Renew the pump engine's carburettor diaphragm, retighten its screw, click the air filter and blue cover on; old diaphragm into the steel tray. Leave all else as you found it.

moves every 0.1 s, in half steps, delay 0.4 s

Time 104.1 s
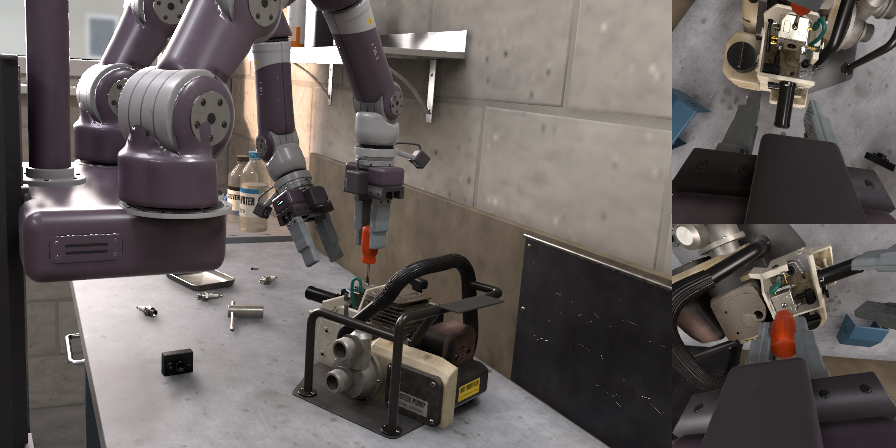C512 R523573552500600499437501578025e494466514 L504586569542582461432500427050e465472583

R498498498500608500500
R498498498500608500500
R498498498500608500500
R500498498500608500500
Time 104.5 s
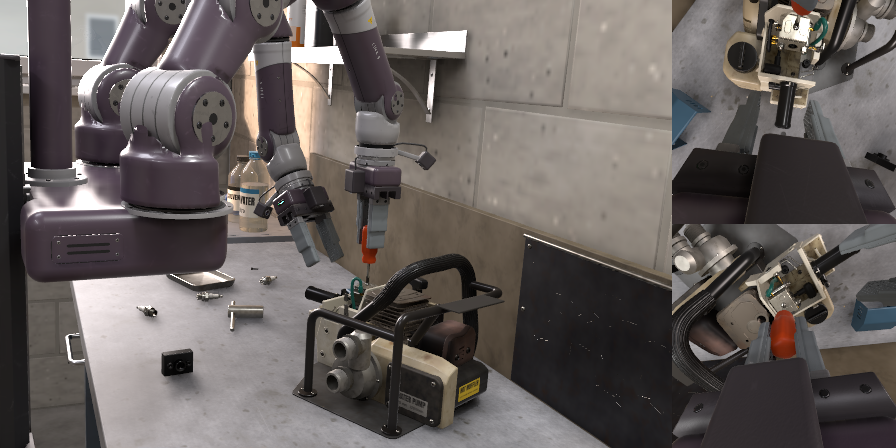C512 R523573552500600500477500597025e493466513 L505586569542582461432500427050e465471582

R500498498500608500500
R498498496500608500500
R498498496500608500500
R498500498500608500500
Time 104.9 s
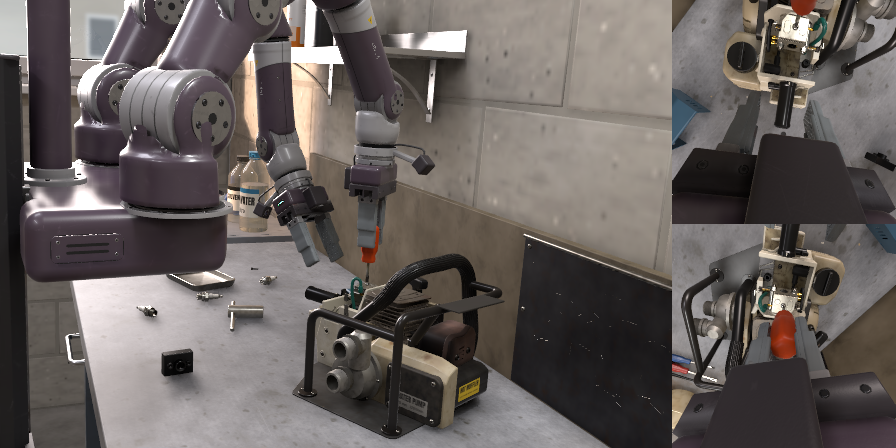C512 R523572552500600500555500583025e493466513 L505586569542582461432500427050e465471582

R498500498500610500500
R498498498500608500500
R498498498502608500500
R498498498502608500500
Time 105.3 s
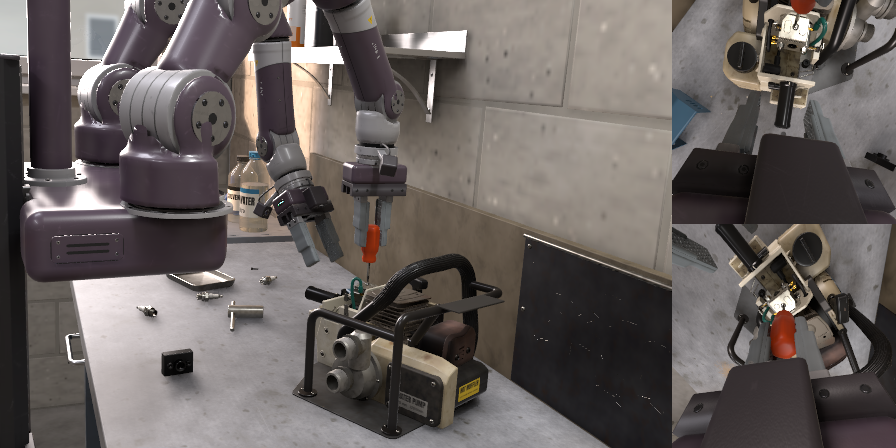C512 R523572552500600500599500516025e493466513 L504586569542582461432500427050e465471582

R498498498500608500500
R500498498500608500500
R500498498500608500500
R498498498500608500500
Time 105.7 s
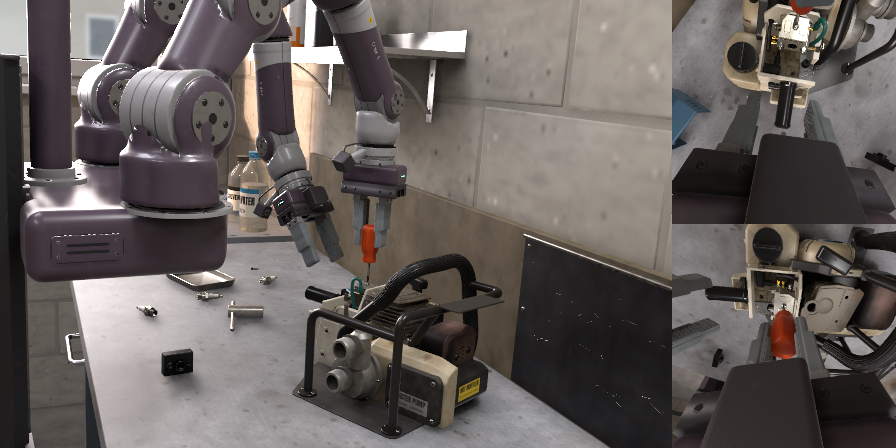C512 R523572552500600500578500438025e493466513 L505586569542582461432500427050e465471582

R498498498502608500500
R498498498502608498500
R498498496500610500500
R498498498500608500500
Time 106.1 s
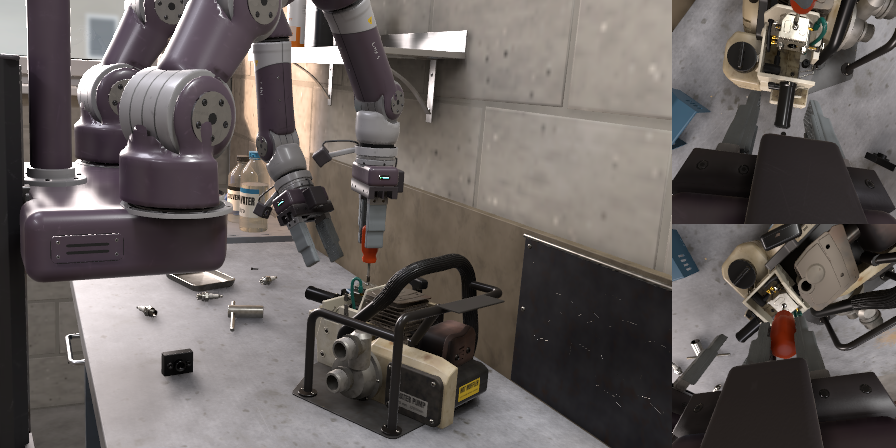C512 R523572552500600500508500400025e493466513 L504586569542582461432500427050e465471582

R500498498500608500500
R498500498500608500500
R498500498500608500500
R498498498500608498500
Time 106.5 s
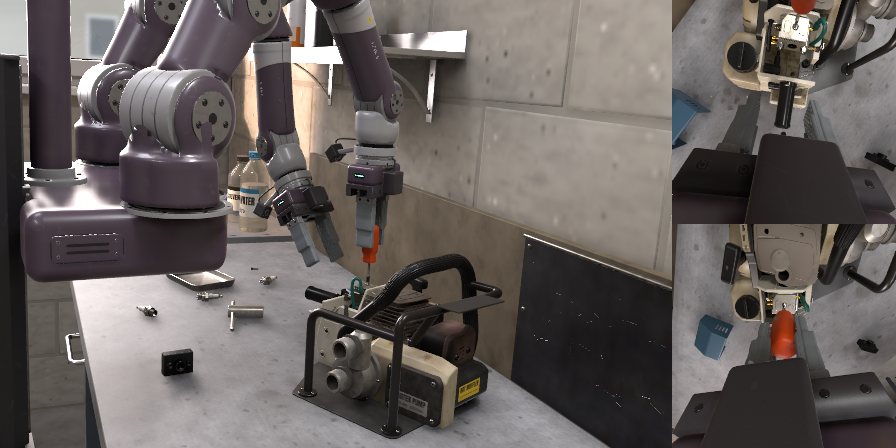C512 R523572552500600500432500427025e493466513 L504586569542582461432500427050e465471582

R498498496500602498500
R498504496500564500500
R498508498500514500500
R500506498500456500500
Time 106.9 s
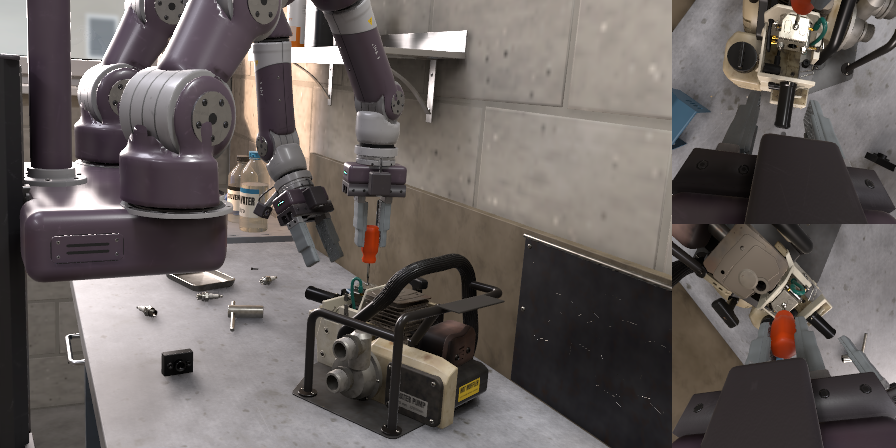C512 R523572552500600500400500500025e493466513 L505586569542582461432500427050e465472582

R500506498502412500500
R500506498500394500500
R500506498500390500500
R500506498500388500500
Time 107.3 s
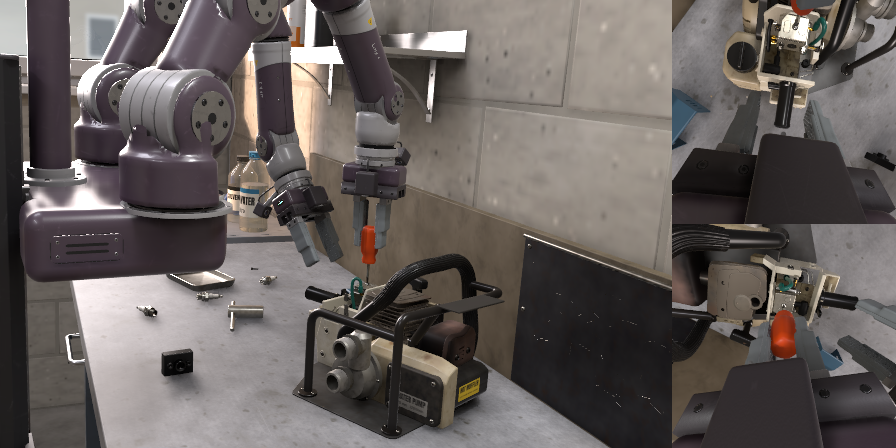C512 R523573552500600499405500532025e493467513 L504586569542582461432500427050e465472583

R500506498500388500500
R498506498500390498500
R498506498502390500500
R500506498500390500500
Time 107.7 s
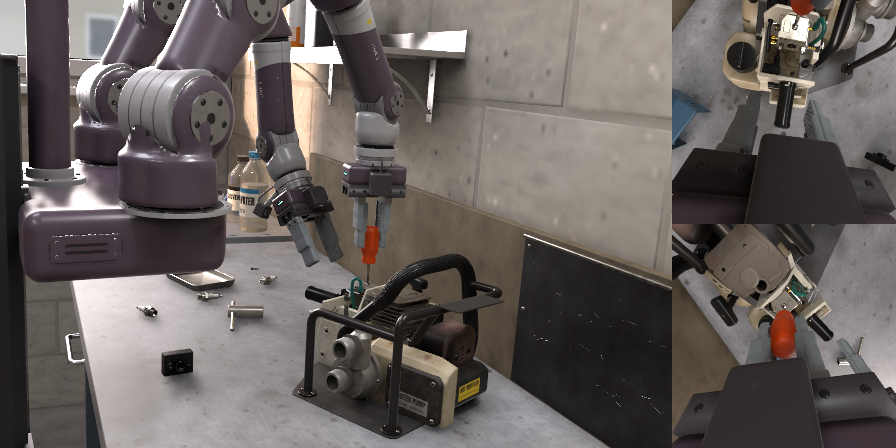C512 R523573552500600500410499456025e494467513 L504586569542582461432500427050e466472583

R500506498500388500500
R500506498500388500500
R500506498500390500500
R498506498500390498500
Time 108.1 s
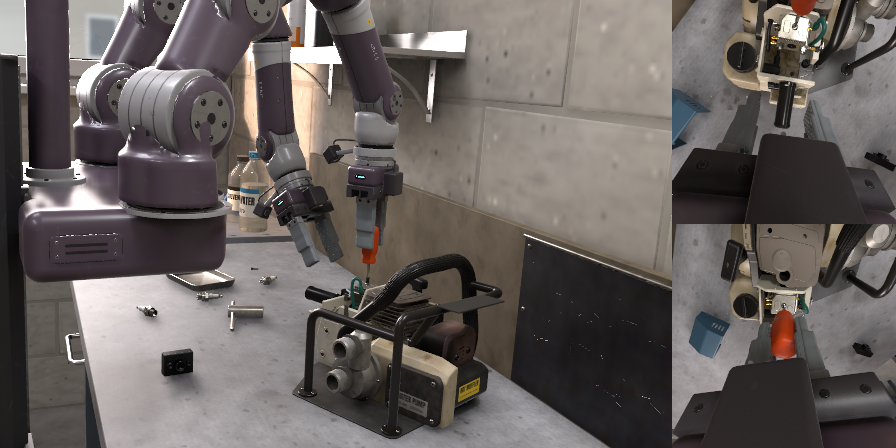C512 R523573552500600500472500404025e493467513 L504586569542582461432500427050e465472583

R498506498500388498500
R500506498500388500500
R500506498500390500500
R498506498500390500500
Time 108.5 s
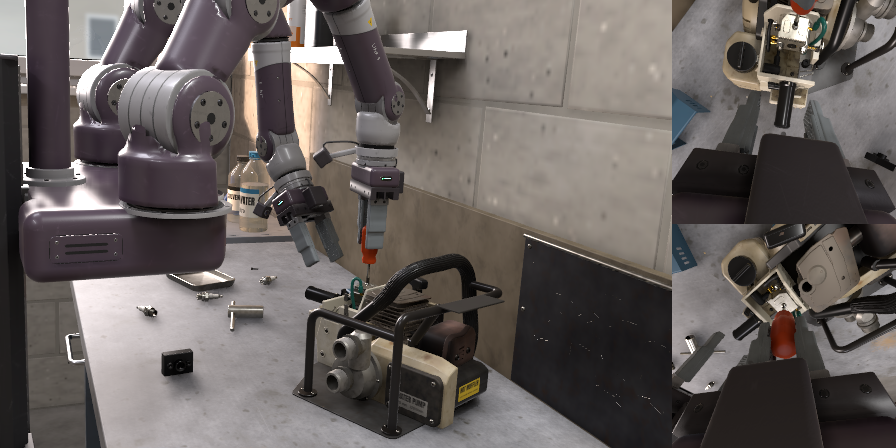C512 R523573552499600500551500414025e493467513 L504586569542582461432500427050e465472583

R498506500500388500500
R498506498500388500500
R498506498502390500500
R498506498502390500500
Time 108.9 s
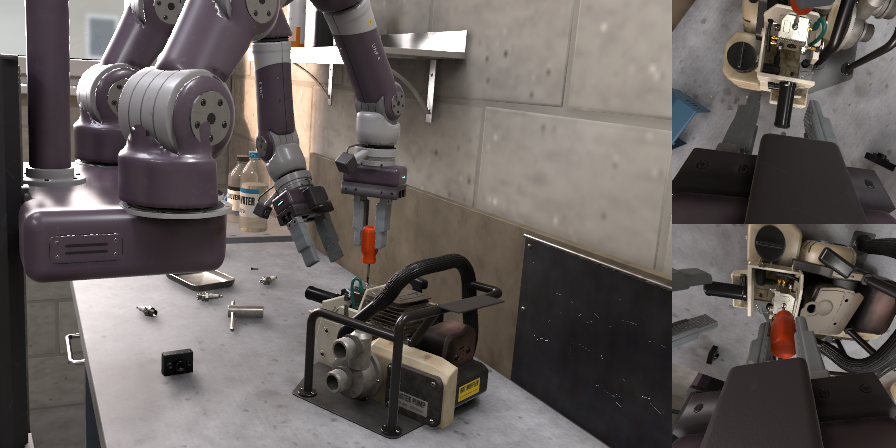C512 R523573552500600500598500480025e493467513 L504586569542582461432500427050e465472583

R498506498500388500500
R498506498500388500500
R498506498500390500500
R498506498500390500500
